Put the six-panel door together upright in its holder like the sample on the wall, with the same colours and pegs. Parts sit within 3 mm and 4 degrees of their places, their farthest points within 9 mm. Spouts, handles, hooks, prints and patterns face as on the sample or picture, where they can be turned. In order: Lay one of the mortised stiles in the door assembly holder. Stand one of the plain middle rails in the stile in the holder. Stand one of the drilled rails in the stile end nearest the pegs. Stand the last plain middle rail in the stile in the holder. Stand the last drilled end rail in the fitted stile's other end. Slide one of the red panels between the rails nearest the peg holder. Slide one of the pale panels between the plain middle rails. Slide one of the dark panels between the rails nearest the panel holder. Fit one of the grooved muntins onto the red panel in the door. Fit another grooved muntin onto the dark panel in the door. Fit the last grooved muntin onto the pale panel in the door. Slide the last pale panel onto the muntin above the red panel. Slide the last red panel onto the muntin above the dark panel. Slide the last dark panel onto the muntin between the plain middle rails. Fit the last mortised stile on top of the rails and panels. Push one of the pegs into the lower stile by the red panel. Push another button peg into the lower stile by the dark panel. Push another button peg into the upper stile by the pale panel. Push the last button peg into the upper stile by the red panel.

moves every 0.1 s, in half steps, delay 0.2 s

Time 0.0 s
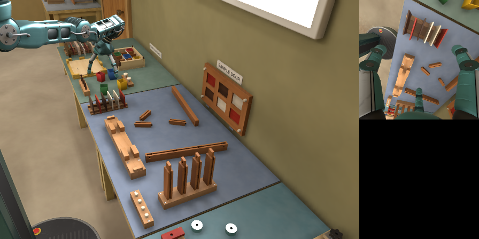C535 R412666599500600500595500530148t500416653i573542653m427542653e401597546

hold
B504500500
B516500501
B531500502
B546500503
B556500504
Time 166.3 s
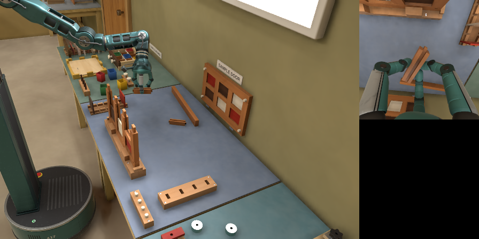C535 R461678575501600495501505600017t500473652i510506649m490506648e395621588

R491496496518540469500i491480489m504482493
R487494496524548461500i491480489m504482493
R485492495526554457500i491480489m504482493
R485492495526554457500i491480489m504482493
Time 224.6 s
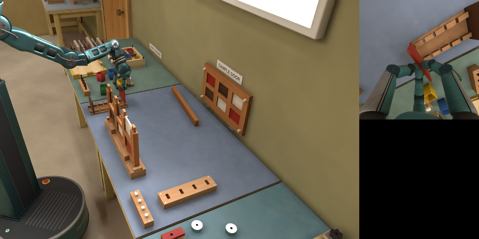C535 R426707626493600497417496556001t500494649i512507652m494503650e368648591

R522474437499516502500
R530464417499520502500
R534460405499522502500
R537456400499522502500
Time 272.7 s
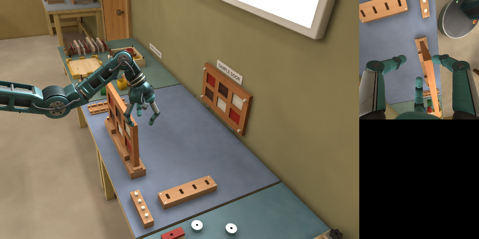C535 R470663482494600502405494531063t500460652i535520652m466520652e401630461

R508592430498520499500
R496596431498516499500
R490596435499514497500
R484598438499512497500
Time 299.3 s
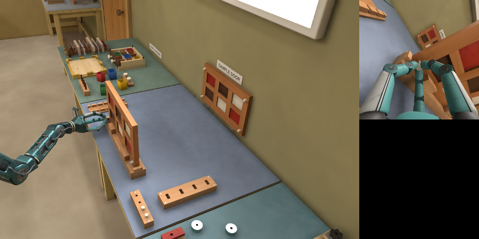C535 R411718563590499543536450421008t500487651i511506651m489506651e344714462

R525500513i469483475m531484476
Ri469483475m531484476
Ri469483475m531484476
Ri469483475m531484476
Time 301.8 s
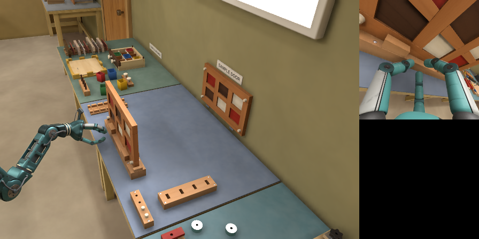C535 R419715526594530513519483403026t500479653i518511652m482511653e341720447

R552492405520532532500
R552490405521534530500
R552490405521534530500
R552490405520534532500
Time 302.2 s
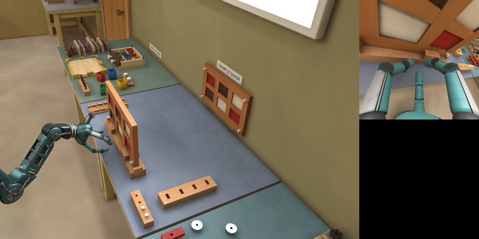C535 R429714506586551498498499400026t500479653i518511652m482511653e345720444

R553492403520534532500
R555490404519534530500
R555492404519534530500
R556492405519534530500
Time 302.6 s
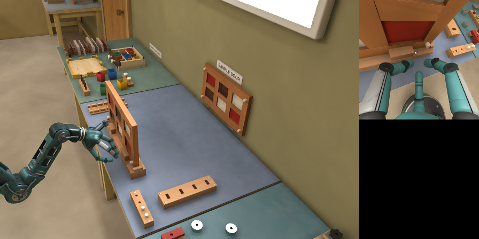C535 R438713486571570488473511404026t500479653i518511652m482511653e353718444

R557492408521534530500
R561492410520536532500
R564492409520536532500
R567492411520536532500
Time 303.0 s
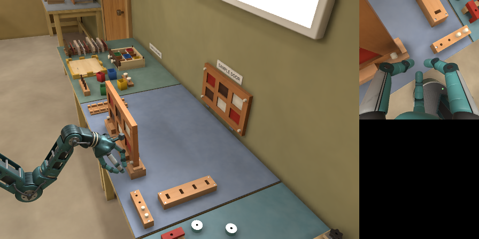C535 R449712466551585485449516416026t500479653i518511652m482511653e367714442

R567494411520534532500
R568496413519534534500
R567498415520534532500
R564502422519534530500
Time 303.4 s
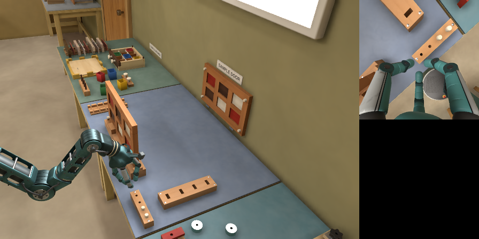C535 R462711448526596488426512434026t500479653i518511652m482511653e384704436

R554510433516528526500
R538518452511520519500
R522522469506514510500
R509520487503506504500
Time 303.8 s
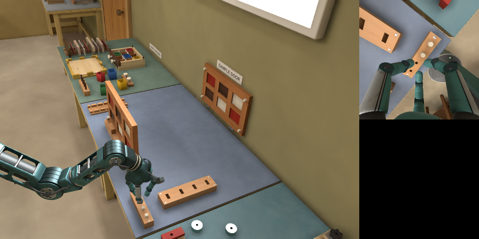C535 R474712433503600498412501452026t500479653i518511652m482511653e399690427

R502516496
R499512502
R499508502
hold
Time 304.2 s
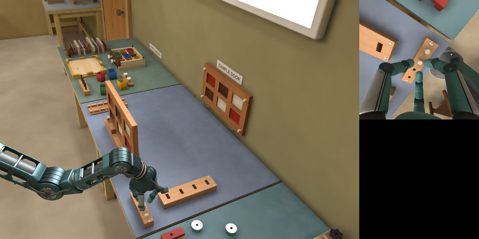C535 R475716430500600500410500456026t500479653i518511652m482511653e401688424

hold
R500500500
hold
R498504499
R495516497
R493526496
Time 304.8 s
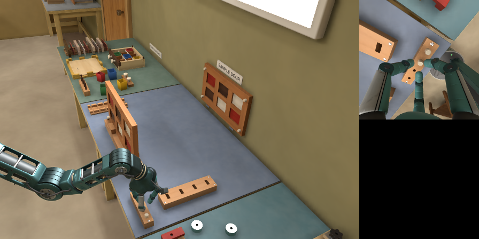C535 R475717430500600500410500456026t500479653i518511652m482511653e400688424

R495530497
R498524499
hold
hold
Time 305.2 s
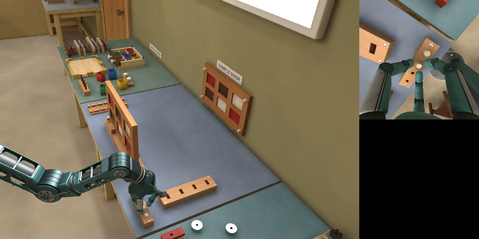C535 R474721430500600500410500456026t500479653i518511652m482511653e399691424

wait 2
Rt500504500i497499500m503498500
Rt500505500i497498500m504498500
R500502500t500505500m504497500
Rt500505500i496498500m504497500
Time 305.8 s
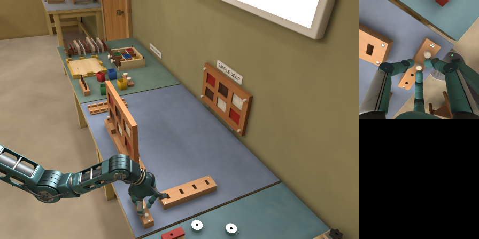C535 R474722430500600500410500456025t500480653i518510652m482510652e398691424

Rt500505500i496498500m505497500
Rt500505500m505497500
Rt500501500i496498500m506497499
Rt500500499i500500501m506497499
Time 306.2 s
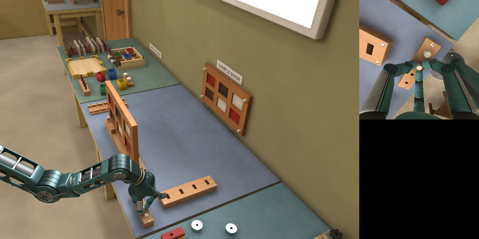C535 R474722430500600500410500456015t500486653i514508652m485509653e398691424

R500504500t500509496i491495495m510494494
Rt500520489i479488485m522487485
Rt500528482i468481473m531482474
Rt500527482m531482474
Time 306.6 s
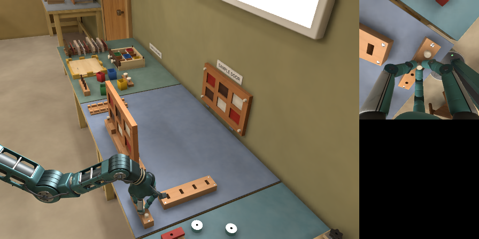C535 R474722430500600500410500456011t500486653i513508653m488507653e398691424

R500498500t500526483
R500488500
R500472500
R500456500
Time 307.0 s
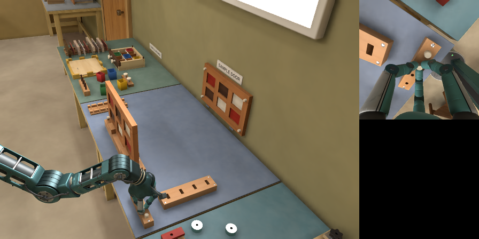C535 R474723430500600500410500456008t500489652i512507652m490506652e398691424

R500454500
R500470500
hold
hold
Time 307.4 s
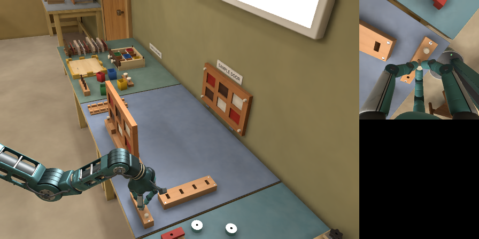C535 R474715430500600500410500456008t500489652i512507652m490506652e400689424

R498498504500498496500
R494492508500494491500i469481474
R485486517500488482500
R479478525501484471500
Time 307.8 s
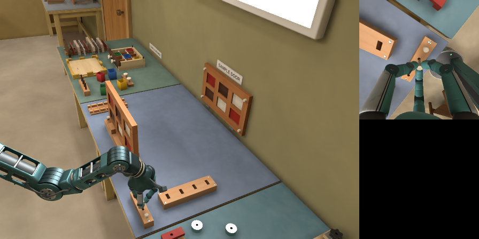C535 R474714430501600500410501456008t500489652i512507652m490506652e400689424

R470468537502476461500
R462460544502470452500
R453456553501466445500i469481474m530483476
R449452557500464437500i469481474
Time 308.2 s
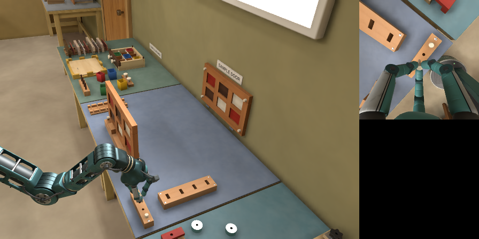C535 R471709435520598501418517446008t500489652i512507652m490506652e393697425

R447448561501462436500i469481473
R447446561500462433500i469481473
R446446563500464433500i469480473
R448446563500466433500i469481474
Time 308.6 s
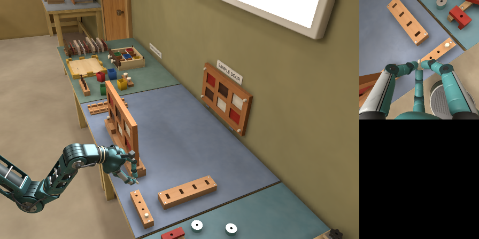C535 R462699447558581511448546428008t500489652i512507652m489506652e376710427

R450446564498466432500i469480474
R450446564498468432500t501525484i469480474
R454448564499472435500t501525484i469480474
R464450563500476437500t501525484i469480473m530483476
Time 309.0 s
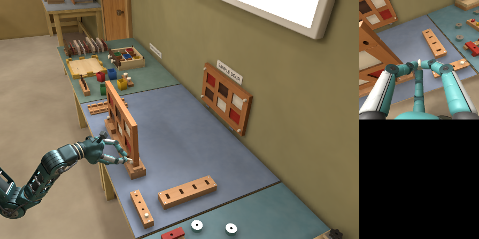C535 R452687460584546528493559420008t500489652i512507652m489506652e358719427

R481460555501482449500t501525484i469480473m530483476
R496472543501486462500t501525484i469480473m530483476
R508486529499492479500t501525484i469480473m530483476
R514494516t501525484i469480473m530483476
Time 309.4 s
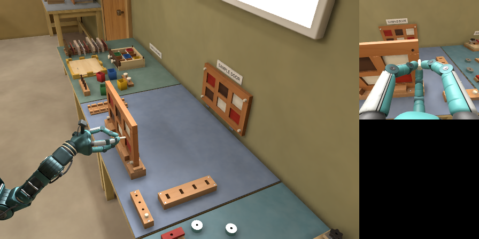C535 R445676473590509542531553422008t500489652i512507652m489506652e348721428

R512498508t501525484i469480473m530484476
R507500504t501525484i469480473m530484476
R504500502t501525484i469480473m530484476
Rt501525484i469480473m530484476
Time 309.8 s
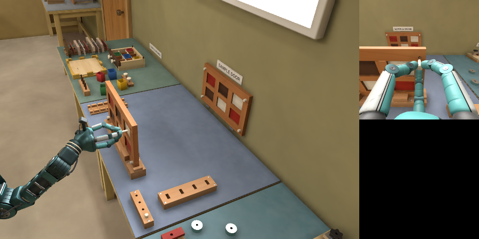C535 R447674478589501545539550423008t500489652i512507652m489506652e350721429

Rt501525484i469480473m530484476
Rt501525484i469480473m530484476
Rt501525484i469480473m530484476
R504500502500504500500t501525484i469480473m530484476
R509498504500506500500t501525484i469480473m530484476
R512498508500506500500t501525484i469480473m530484476
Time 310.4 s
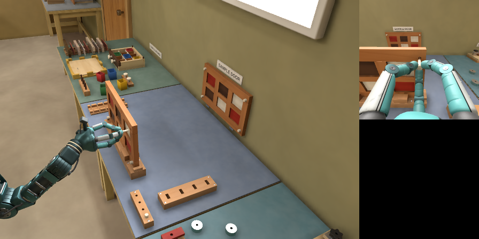C535 R447674478589501545539550423008t500489652i512507652m489506652e350721429

R515498510t501525484i469479473m530484476
R520500510t501525484i469479473m530484476
R525498513t501525484i469479473m530484476
R527500513t501525484i469479473m530484476
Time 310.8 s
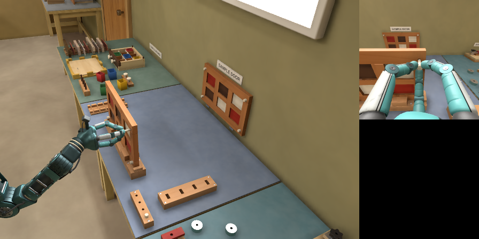C535 R450673479591501542536550421008t500489652i512507652m489506652e352720430

R527500513t501525484i469479472m530484476
R527502513t501525484i469479472m530484476
R530502515t501525484i469479472m530484476
R536502518t501525484i470479473m530484477
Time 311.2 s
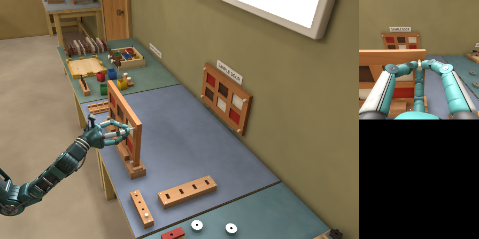C535 R454673481591501542536550421008t500489652i512507651m490506652e356719431

R537504516t501525484i470479473m530484477
R528502512t501525484i470479473m530484477
Rt501525484i470479473m530484477
Rt500526483i469482475m531482475
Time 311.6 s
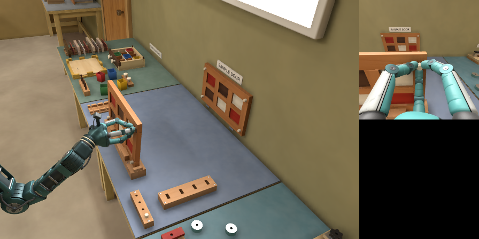C535 R459673484591501542536550421008t500489652i512507651m490506651e360718433

hold
hold
R522502509
R530502513
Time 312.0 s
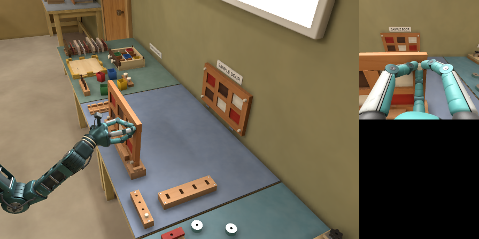C535 R459673484590501543536550421008t500489652i512507651m490506651e360718433

hold
hold
hold
R535502515
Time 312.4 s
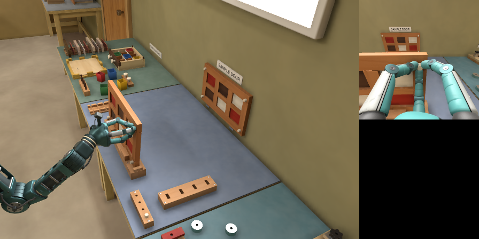C535 R459673484590501543537550422007t500489651i512507651m490506651e361717433

R540502518
R540504518
hold
hold
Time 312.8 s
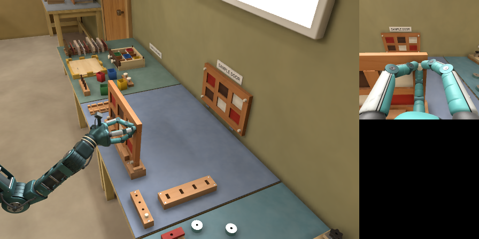C535 R459673484590502543537550422007t500490651i512507651m490506651e361717433

R531504513t500523486i471483478m528484479
R522504509t500511494i486492492m514492492
R513504504t500499500i499500500m501500500
R504504500i501500500m499500500
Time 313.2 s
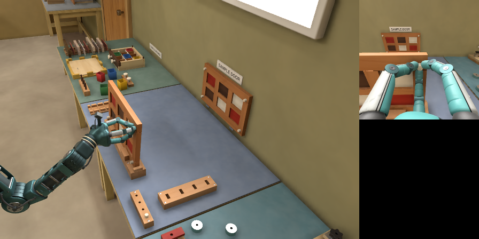C535 R459673484590501543537550422007t500489651i512507651m490506651e361717433

R497504496t500499500i501501500m499501500
R492502494t500499500
R485502490
R481500488
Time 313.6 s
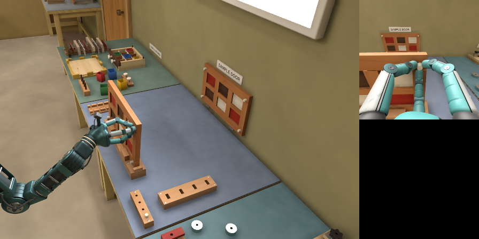C535 R459673484591501542536550421012t500487651i514508652m488507651e360718432

R486500493t500501499
hold
Ri499499500
hold
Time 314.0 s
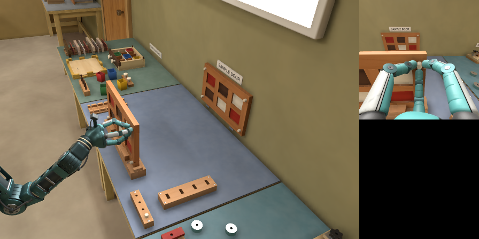C535 R456673482591501542536550421013t500486651i514508652m488507651e357719432

Rt500499502m499500502
Rt500497502i497498501m501499502
hold
Ri496498500m504498500
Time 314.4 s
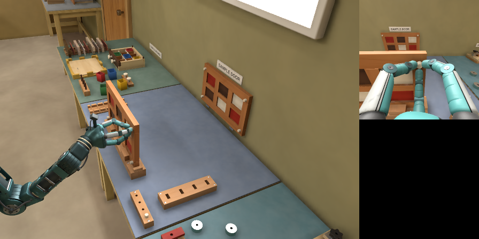C535 R456673482591501542536550421013t500486652i513508652m487507652e357719431

Rt500499500i500500499m505497500
Rm505497500
Rt500506497i492495496m507496496
Rt500507497i491495496
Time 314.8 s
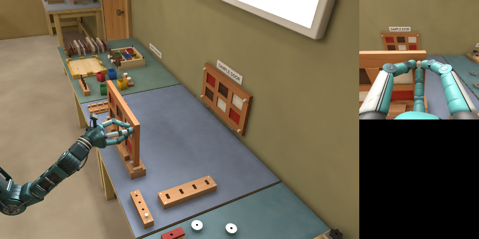C535 R456673482591501542536550421010t500484653i512507653m491505653e357719431

hold
hold
Rm503498498
Rt500497503i501501502m499501502
Rt500500503i499499502m501499502
